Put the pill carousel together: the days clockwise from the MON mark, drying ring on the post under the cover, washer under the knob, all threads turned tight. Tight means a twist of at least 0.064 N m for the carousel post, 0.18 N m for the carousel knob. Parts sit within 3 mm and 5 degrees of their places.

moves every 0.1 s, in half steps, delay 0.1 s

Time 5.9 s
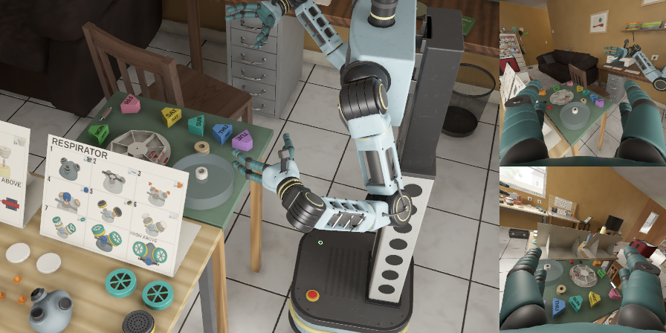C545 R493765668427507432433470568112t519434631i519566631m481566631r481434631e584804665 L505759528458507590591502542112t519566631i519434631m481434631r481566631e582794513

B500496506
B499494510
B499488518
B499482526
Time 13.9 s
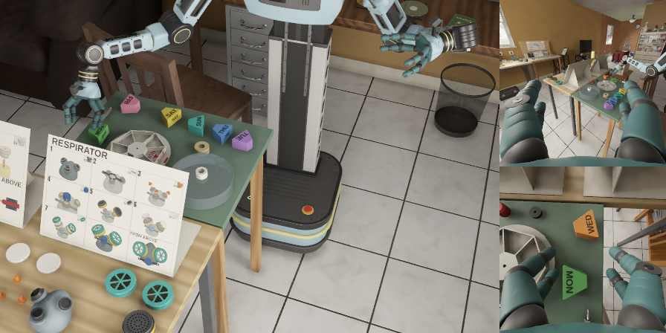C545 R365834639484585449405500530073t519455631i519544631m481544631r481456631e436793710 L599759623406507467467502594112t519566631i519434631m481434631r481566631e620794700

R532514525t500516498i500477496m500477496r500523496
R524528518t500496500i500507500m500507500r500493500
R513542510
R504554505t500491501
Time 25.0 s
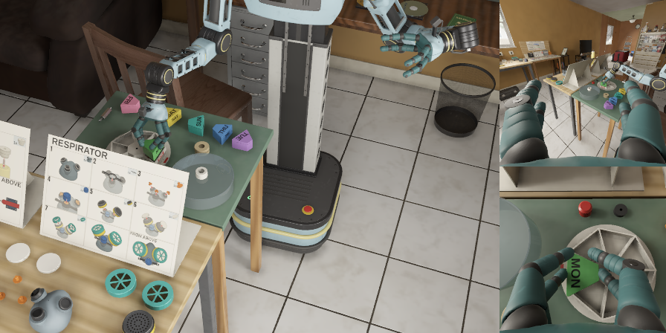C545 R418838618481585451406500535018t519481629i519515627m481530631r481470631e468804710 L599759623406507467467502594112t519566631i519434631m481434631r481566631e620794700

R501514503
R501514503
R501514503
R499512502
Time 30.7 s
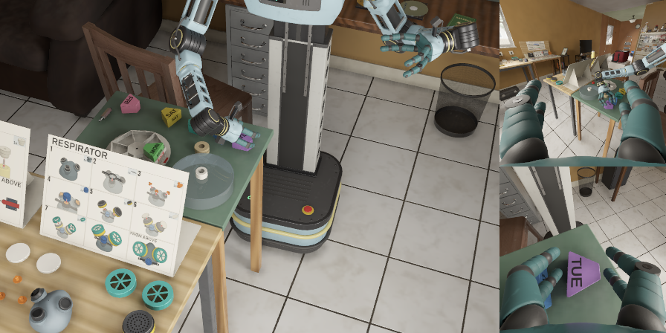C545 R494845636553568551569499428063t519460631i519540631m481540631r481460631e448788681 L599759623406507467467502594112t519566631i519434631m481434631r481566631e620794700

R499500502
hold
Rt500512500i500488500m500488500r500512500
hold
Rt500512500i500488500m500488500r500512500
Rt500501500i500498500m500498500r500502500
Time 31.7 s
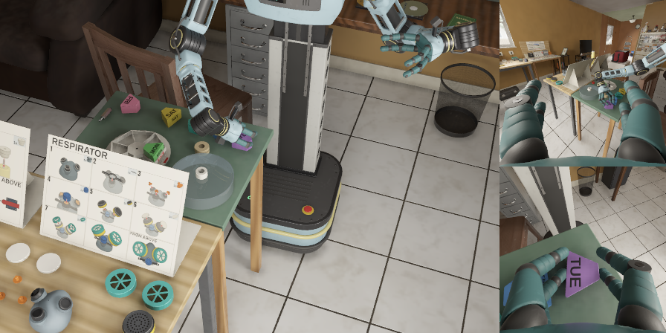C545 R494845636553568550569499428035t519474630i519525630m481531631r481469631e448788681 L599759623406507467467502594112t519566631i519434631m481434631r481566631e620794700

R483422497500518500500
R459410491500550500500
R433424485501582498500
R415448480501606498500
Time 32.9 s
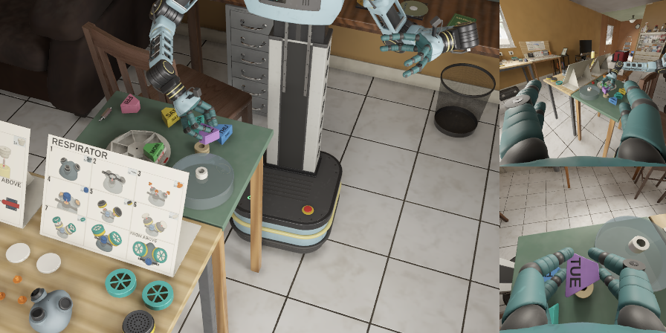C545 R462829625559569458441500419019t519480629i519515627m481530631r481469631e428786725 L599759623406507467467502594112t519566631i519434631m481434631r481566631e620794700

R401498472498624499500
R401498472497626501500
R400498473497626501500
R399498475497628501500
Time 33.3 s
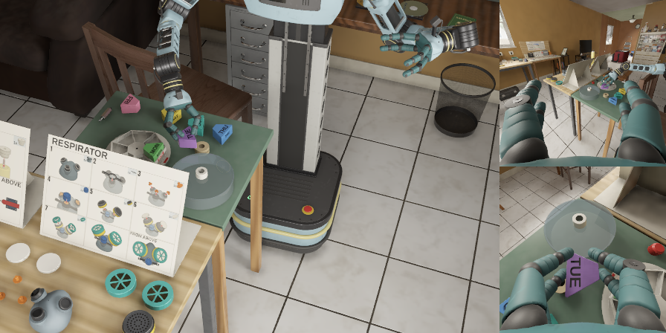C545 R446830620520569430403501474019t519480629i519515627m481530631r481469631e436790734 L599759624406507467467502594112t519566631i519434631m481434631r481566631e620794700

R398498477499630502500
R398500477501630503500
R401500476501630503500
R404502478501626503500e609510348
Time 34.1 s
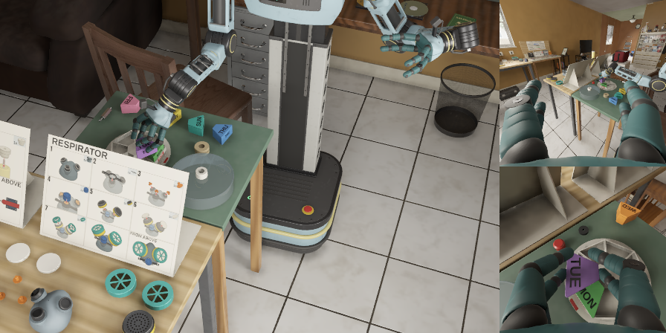C545 R412830612436569465453501588019t519480629i519515627m481530631r481469631e474803703 L600760623406507467467502594112t519566631i519434631m481434631r481566631e620794700

R488504500
R498504503500506500500
hold
R499502502
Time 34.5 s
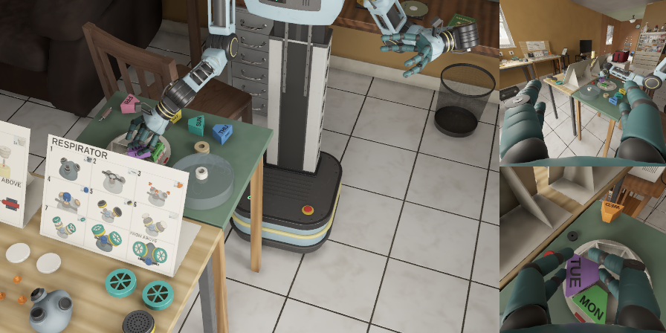C545 R409831612431568477469501595019t519480629i519515627m481530631r481469631e474801696 L599759623406507467467502594112t519566631i519434631m481434631r481566631e620794700

hold
hold
R499500502
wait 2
R501520503500502500500
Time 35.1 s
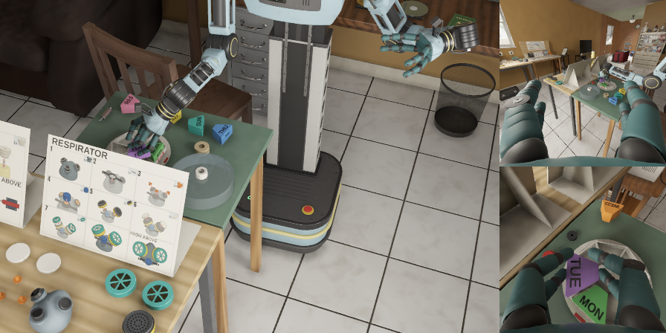C545 R409832612431568477469500595019t519480629i519515627m481530631r481469631e474801695 L599759623406507467467502594112t519566631i519434631m481434631r481566631e620794700

R501534503
R502534504
R501520503
hold
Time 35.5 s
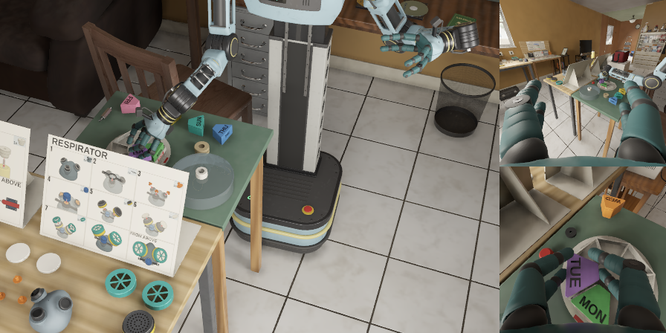C545 R409836612430568478470500596019t519480629i519515627m481530631r481469631e474801695 L599760623406507467467502594112t519566631i519434631m481434631r481566631e620794700

hold
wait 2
R499504502
R499510502
R499514502
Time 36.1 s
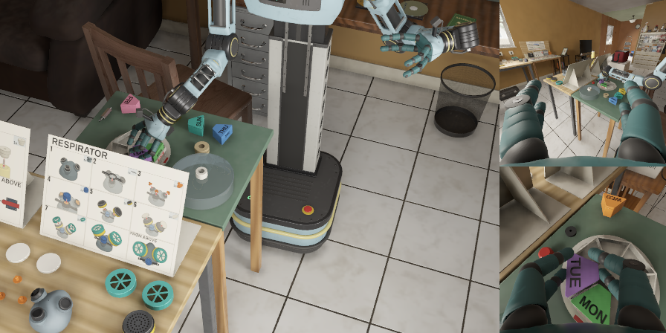C545 R409837612430568478470500595019t519480629i519515627m481530631r481469631e474801695 L599759623406507467467502594112t519566631i519434631m481434631r481566631e620794700

R499514502
R499514502
R499514502
R499514502
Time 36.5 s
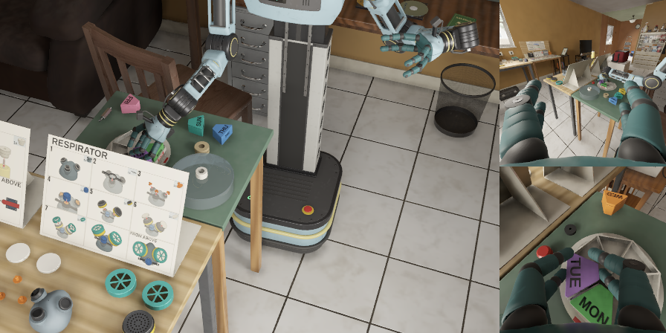C545 R409839612430568478470500595019t519480629i519515627m481530631r481470631e474801695 L599759623406507467467502594112t519566631i519434631m481434631r481566631e620794700

R499496502
hold
hold
hold
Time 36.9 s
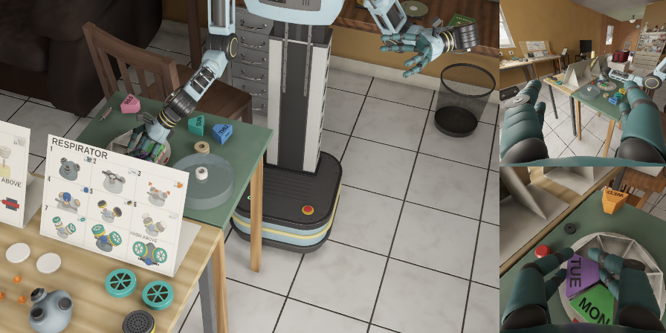C545 R409840612430568478470500595019t519480629i519515627m481531631r481470631e474801695 L599760623406507467467502594112t519566631i519434631m481434631r481566631e620794700

hold
hold
R499486502
R499476502498500499500
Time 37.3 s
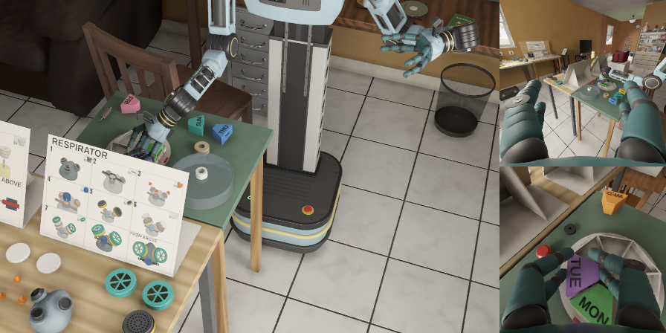C545 R409839612430568478470500595019t519480629i519515627m481531631r481470631e474801695 L599759623406507467467502594112t519566631i519434631m481434631r481566631e620794700

R499476502
hold
hold
hold
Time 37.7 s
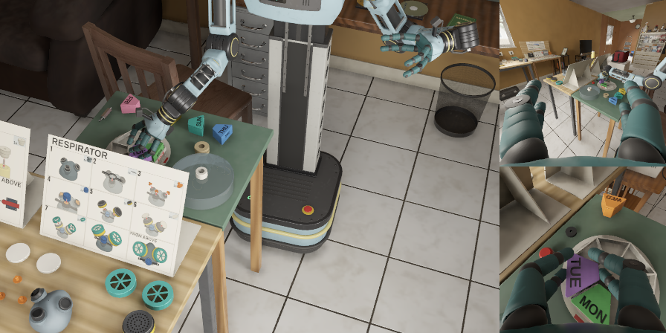C545 R409836612431569478470501595019t519480629i519515627m481531631r481470631e475801695 L600759623406507467467502594112t519566631i519434631m481434631r481566631e620794700

hold
hold
R499498502
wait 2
R499502502
R499506502
R499512502
R499514502500498500500
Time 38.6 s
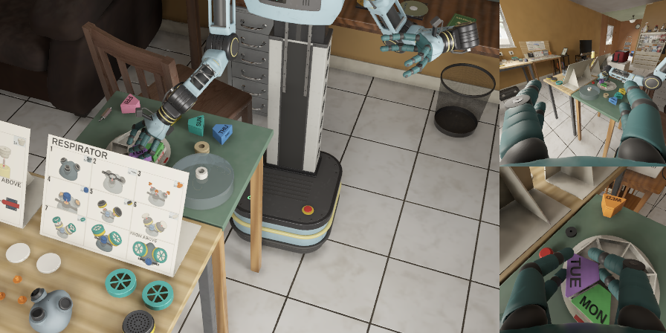C545 R409836612431569478470501595019t519480629i519515627m481531631r481470631e475801695 L599759623406507467467502594112t519566631i519434631m481434631r481566631e620794700

R499514502
R501514503
R500514504
R500514504
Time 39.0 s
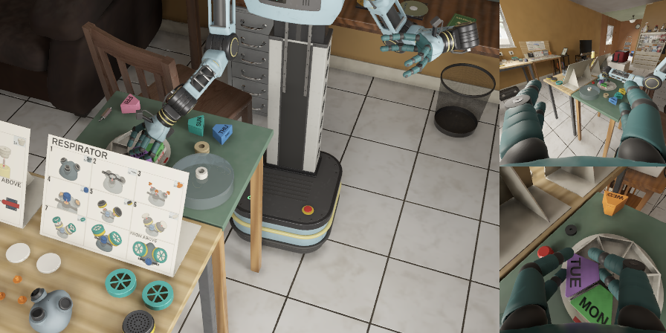C545 R409839612431569477470501595019t519480629i519515627m481531631r481470631e475801696 L599759623406507467467502594112t519566631i519434631m481434631r481566631e620794700

R499500502
hold
hold
hold
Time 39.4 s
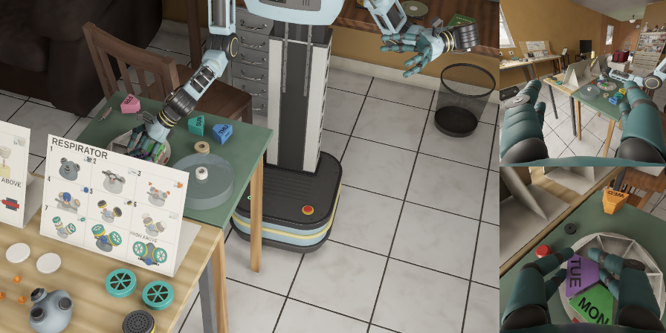C545 R409840612431569477470501595019t519480629i519515627m481531631r481470631e475801696 L599760623406507467467502594112t519566631i519434631m481434631r481566631e620794700

hold
hold
R501486503
R501476503498500499500
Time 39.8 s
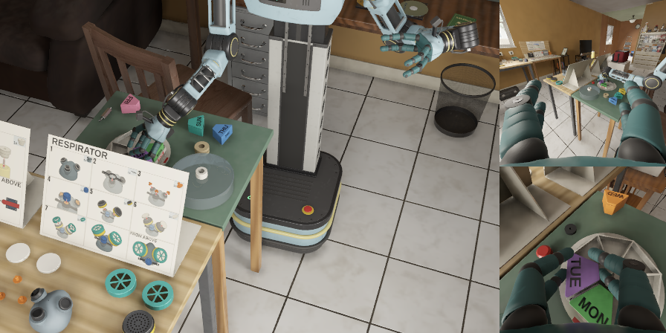C545 R409839612431569477470501595019t519480629i519515627m481531631r481470631e475801696 L599759623406507467467502594112t519566631i519434631m481434631r481566631e620794700

R501476503
hold
hold
hold
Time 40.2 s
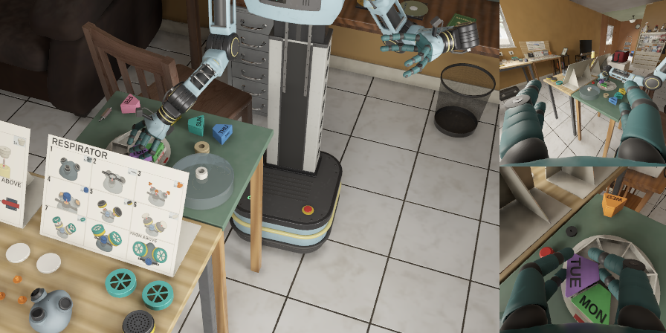C545 R409836612431569477469501595019t519480629i519515627m481531631r481470631e475801696 L600759623406507467467502594112t519566631i519434631m481434631r481566631e620794700

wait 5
R498502503500502500500
R498506503
R498510503
R499512502
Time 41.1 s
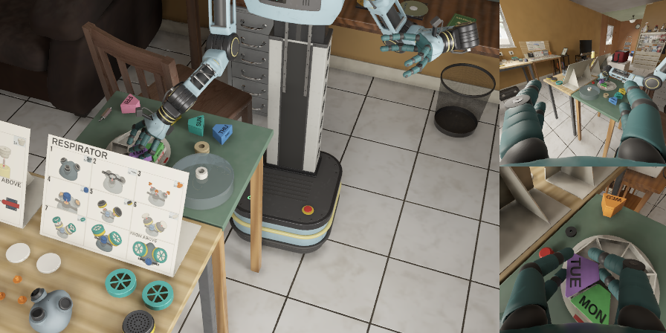C545 R409836612431569478470501595019t519480629i519515627m481531631r481470631e475801696 L599759623406507467467502594112t519566631i519434631m481434631r481566631e620794700

R499514502
R499514502
R499514502
R499514502
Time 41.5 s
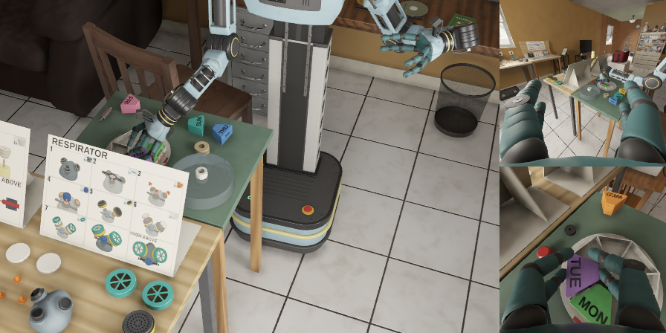C545 R409838612431569478470501596019t519480629i519515627m481531631r481470631e475801696 L599759623406507467467502594112t519566631i519434631m481434631r481566631e620794700

R499514502
R499514502
R499512502
R499508502
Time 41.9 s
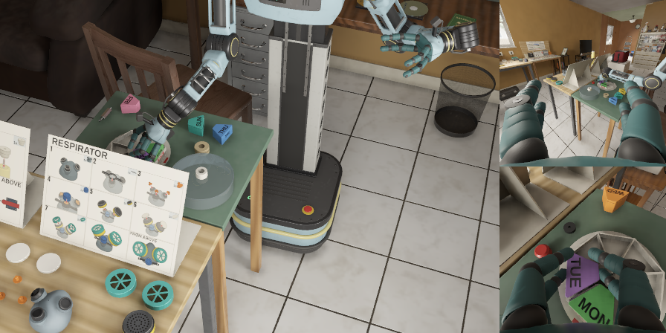C545 R409841612431569478470501596019t519480629i519515627m481531631r481470631e475801696 L599759623406507467467502594112t519566631i519434631m481434631r481566631e620794700

hold
hold
hold
Rt500497500i500504501m500487497r500512497
Rt500489502i500514503m500498499r500502499
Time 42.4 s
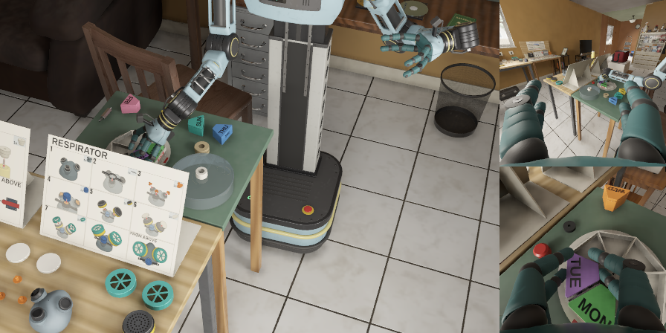C545 R409842612431569478470501596019t519480629i519515627m481531631r481470631e475801696 L600759623406507467467502594112t519566631i519434631m481434631r481566631e620794700

Rt500482502i500523503m500508500r500492500
Rt500483501i500521502m500510500r500490500
Rt500490500i500514501m500510500r500490500
Rt500496500m500505500r500495500
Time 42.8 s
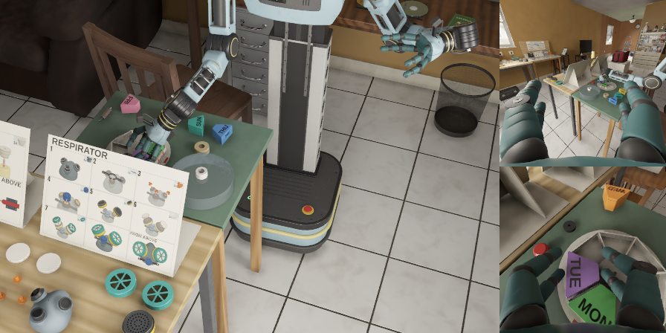C545 R409842612431569478470501596058t519462631i519536631m481538631r481462631e475801695 L599759623406507467467502594112t519566631i519434631m481434631r481566631e620794700

hold
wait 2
R501476503
R502452504499494497500
R515432511503470490500e500510532
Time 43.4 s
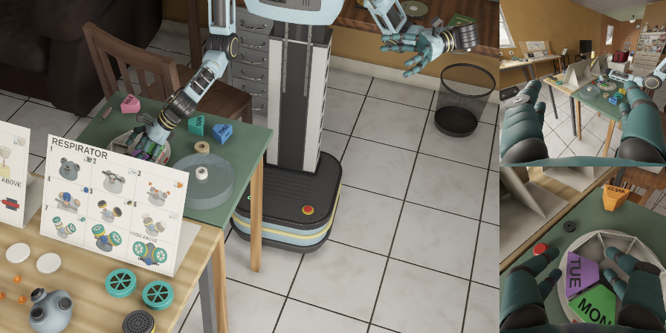C545 R409842612431569478470501595064t519460631i519540631m481541631r481459631e475801696 L599760623406507467467502594112t519566631i519434631m481434631r481566631e620794700

R529430518508440482500e485516558
R545448526516410477500e464518576
R556470527522392473500e442512575
R563490526527382476500e425504563
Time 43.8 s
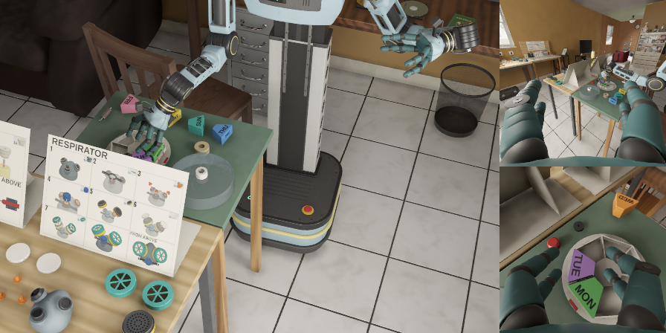C545 R413832614444575465448501585065t519460631i519540631m481541631r481459631e474803703 L600760623406507467467502594112t519566631i519434631m481434631r481566631e620794700

R569498525531378478500e416496547
R572502527531376485500
R575504531528376491500
R579504535519374495500
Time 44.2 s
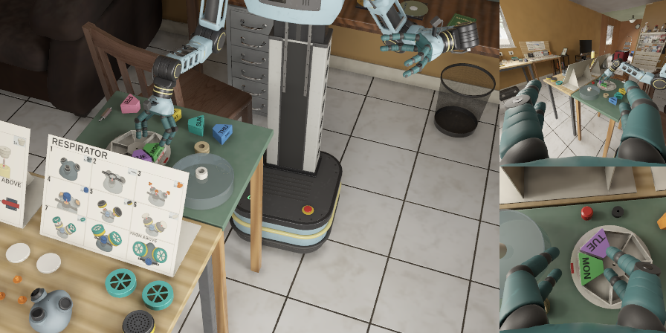C545 R425831618481586453407499536065t519460631i519541631m481541631r481459631e462803712 L599759623406507467467502594112t519566631i519434631m481434631r481566631e620794700

R579504540511372497500
R579504543505372498500
R579504547503372499500
R578504549501372498500
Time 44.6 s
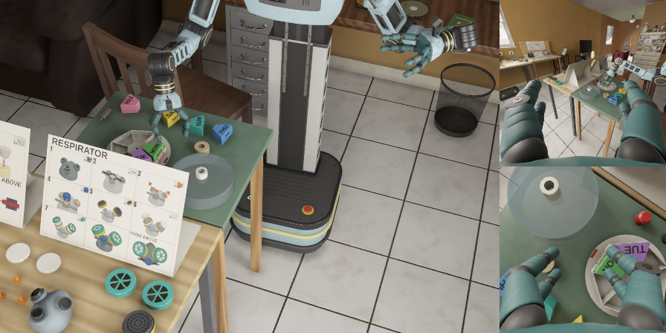C545 R438832623513591460406499467065t519460631i519541631m481541631r481459631e451800717 L599759623406507467467502594112t519566631i519434631m481434631r481566631e620794700

R577504550502372497500
R575504550500372496500
R573504550501372494500
R568504550500374488500
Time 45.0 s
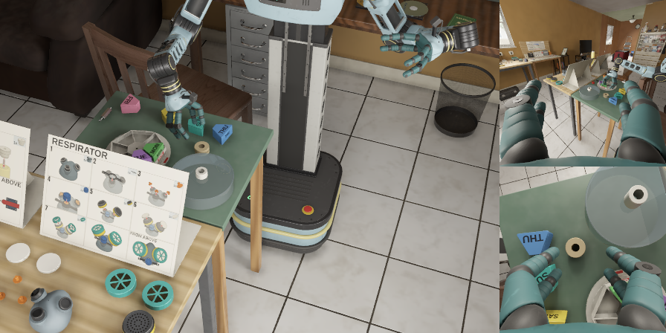C545 R452832631536591479450499413065t519460631i519541631m481541631r481459631e443797717 L599759623406507467467502594112t519566631i519434631m481434631r481566631e620794700

R566502549501374482500e446462453
R562502549504374477500e436448439
R558502549508376474500e436438422
R554502547515378474500e455440405
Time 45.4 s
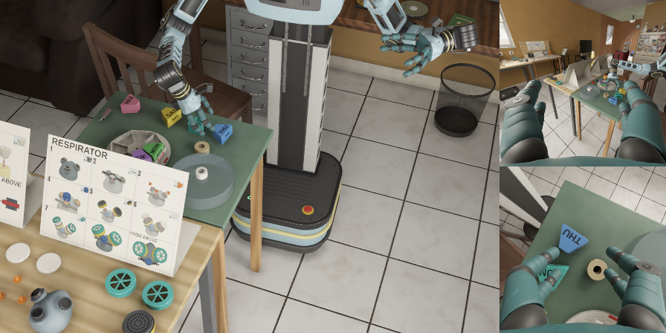C545 R462833638546589504510500400065t519460631i519541631m481541631r481459631e435792710 L599759623406507467467502594112t519566631i519434631m481434631r481566631e620794700

R552504543517384478500e477446395
R543514534517402482500e496456401
R532524525514424487500e507466419
R516522516508454493500e509478448
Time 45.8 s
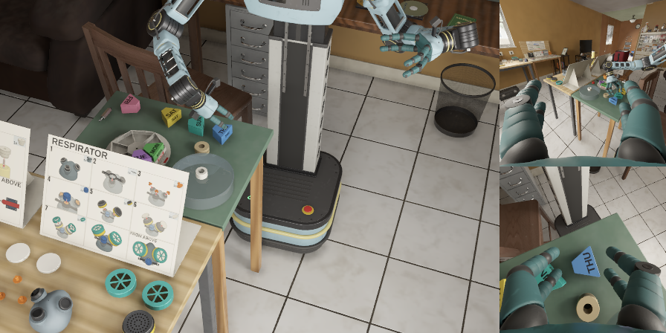C545 R473834647540580545575500434065t519460631i519541631m481541631r481459631e429783695 L599760623406507467467502594112t519566631i519434631m481434631r481566631e620794700

hold
hold
R499502502500498500500
R499500502
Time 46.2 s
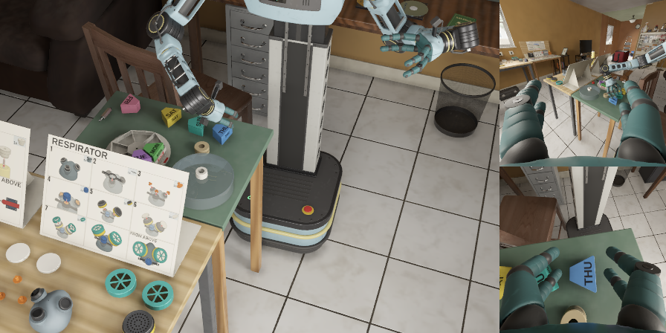C545 R475837649532577555587500450065t519460631i519541631m481541631r481459631e430780689 L599759623406507467467502594112t519566631i519434631m481434631r481566631e620794700

hold
R499510502t500501500i500499500m500499500r500501500
R496528502
R496544502501502498500
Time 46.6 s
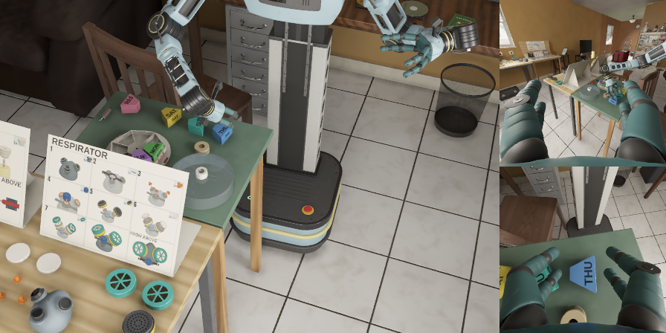C545 R474837648532577556587500450065t519460631i519540631m481541631r481459631e431780688 L599759623406507467467502594112t519566631i519434631m481434631r481566631e620794700

R497548501
R497540501
hold
R499510502
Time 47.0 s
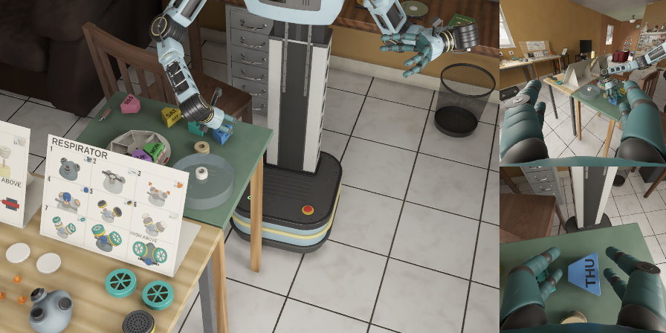C545 R474844648533576556586500450063t519461631i519540631m481540631r481460631e433782688 L599759623406507467467502594112t519566631i519434631m481434631r481566631e620794700

hold
hold
hold
Rt500512500i500488500m500488500r500512500
hold
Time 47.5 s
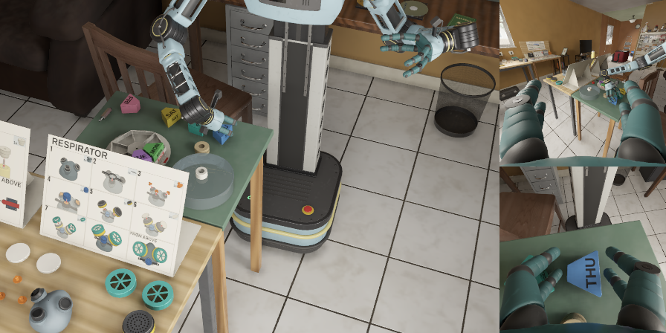C545 R474845648533576556586500449063t519461631i519540631m481540631r481460631e433782688 L599759623406507467467502594112t519566631i519434631m481434631r481566631e620794700

Rt500512500i500488500m500488500r500512500
Rt500501500i500498500m500498500r500502500
Rt500502499i500495499m500494499r500506499
R499494502t500505498i500490497m500487497r500513497
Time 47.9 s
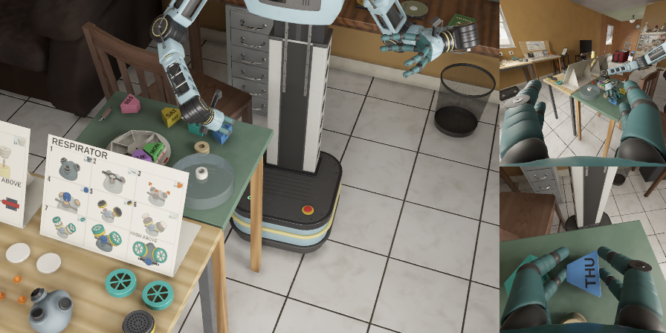C545 R474845648533576556586500449039t519473631i519528631m481532631r481468631e433782688 L599759623406507467467502594112t519566631i519434631m481434631r481566631e620794700

R499466502t500508498i500486496m500483496r500517496
R491434500499506502500i500490497e468474505
R464412491499532502500e441456524
R430410481500564500500e425448547
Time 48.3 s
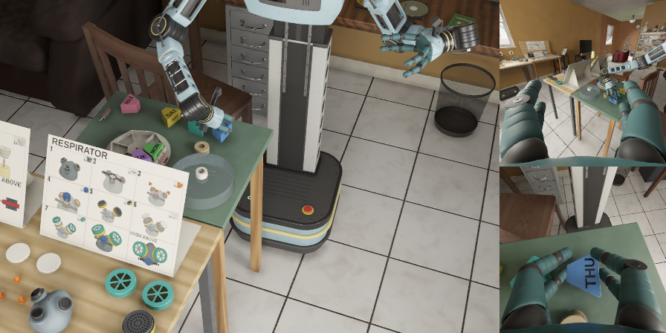C545 R474841648533577555586500449021t519479629i519517628m481531631r481469631e432781688 L599760623406507467467502594112t519566631i519434631m481434631r481566631e620794700

R398432472501594498500
R378458463501612498500
R368480462501622498500
R363488457501626498500
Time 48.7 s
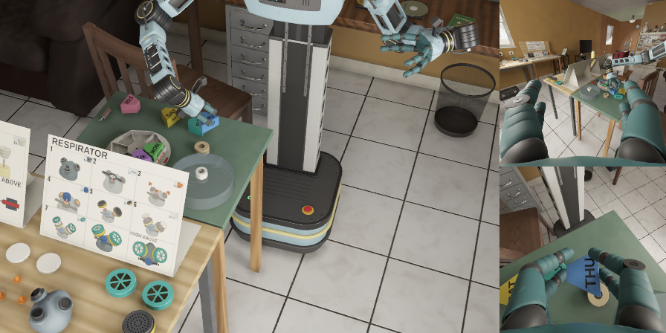C545 R461830644552577537557500418019t519480629i519515627m481530631r481469631e420773698 L599759623406507467467502594112t519566631i519434631m481434631r481566631e620794700

R361492458498626499500
R361494458498626499500
R358496459500626500500
R359494457500628500500
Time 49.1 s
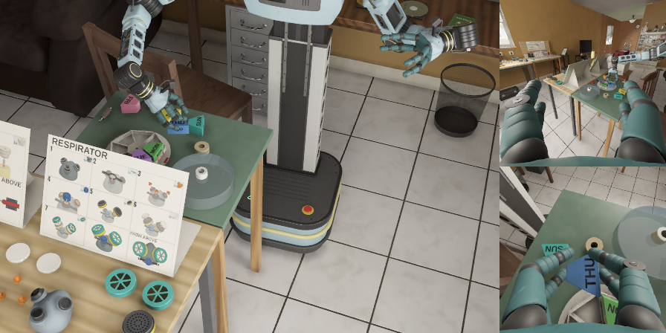C545 R440828636564577494491500400019t519480629i519515627m481530631r481469631e413767713 L599759623406507467467502594112t519566631i519434631m481434631r481566631e620794700

R358494459499628502500
R358494459499628502500i500501501
R359494461499626502500
R365498463497622501500
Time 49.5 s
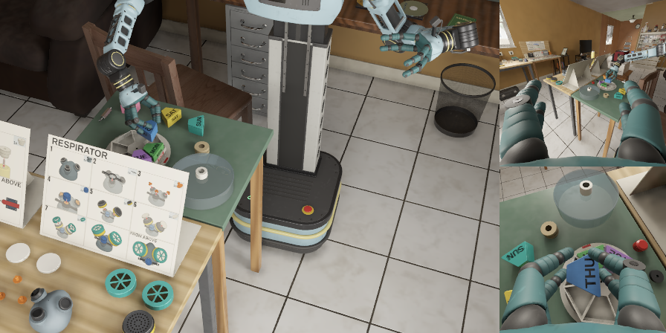C545 R416828628545577455429501430019t519480629i519515627m481530631r481469631e410760723 L599759623406507467467502594112t519566631i519434631m481434631r481566631e620794700

R389510469497600501500
R419524477497576501500
R452526487497544501500
R478520494
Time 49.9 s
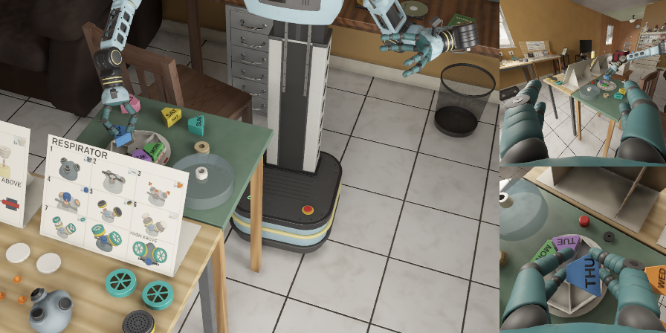C545 R396829622513577437402501481019t519480629i519516628m481530631r481469631e409757725 L599759623406507467467502594112t519566631i519434631m481434631r481566631e620794700

R491510500
R499506502499504502500
hold
hold
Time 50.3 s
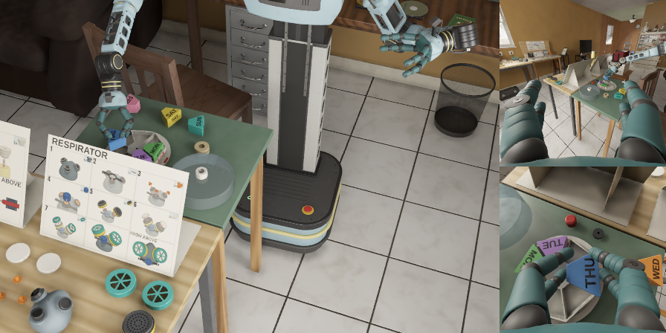C545 R393832622506576436400501491019t519480629i519516628m481530631r481469631e409758724 L599759623406507467467502594112t519566631i519434631m481434631r481566631e620794700

hold
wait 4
R503498502
hold
hold
